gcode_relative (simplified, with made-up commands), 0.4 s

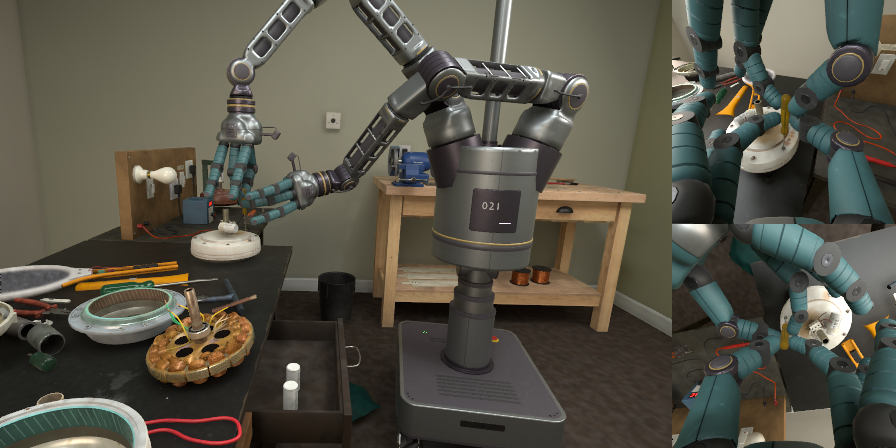R 307 -808 332, -1 0 -100, 100 -3 -1, 11, tips 0 -20 230, 37 153 216, 0 19 234, -37 151 218. L 304 -794 292, 51 -83 -22, -86 -52 -1, 11, tips 0 23 232, 37 -124 232, 0 -17 233, -37 -124 232. Camera 1490 -344 496, -97 -13 -21, -14 99 4

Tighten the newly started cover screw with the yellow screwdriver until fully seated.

T1 G91 G1 X0.3 Y0.3 Z-2.0 A0.0 B-0.3 C-14.5 S0.0
T1 M100 (index) 0.0 -11.0 7.6
T1 M100 (ring) 0.0 -4.3 2.9
T2 G91 G1 X0.0 Y0.0 Z0.0 A0.0 B0.0 C0.0 S14.2
T2 M100 (thumb) 0.0 15.1 5.0
T2 M100 (middle) 0.0 -15.9 6.0
